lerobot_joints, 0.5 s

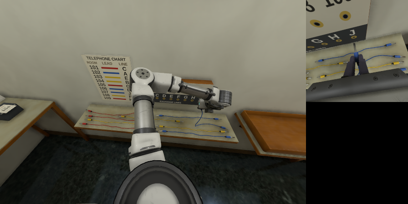R joints -20 104 99 114 -68 -79 -99, 722 -263 183, 52 0 -86, 1 -100 0, 13. Torso joints 654. Base. Camera 250 8 687, 70 7 -71, 10 -99 0
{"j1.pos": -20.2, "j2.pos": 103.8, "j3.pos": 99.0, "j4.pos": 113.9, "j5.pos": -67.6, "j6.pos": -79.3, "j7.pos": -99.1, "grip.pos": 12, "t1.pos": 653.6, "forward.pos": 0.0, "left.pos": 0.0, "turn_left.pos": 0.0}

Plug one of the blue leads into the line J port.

{"j1.pos": -19.6, "j2.pos": 103.2, "j3.pos": 99.1, "j4.pos": 111.2, "j5.pos": -67.5, "j6.pos": -78.7, "j7.pos": -97.0, "grip.pos": 0, "t1.pos": 653.6, "forward.pos": 0.0, "left.pos": 0.0, "turn_left.pos": 0.0}
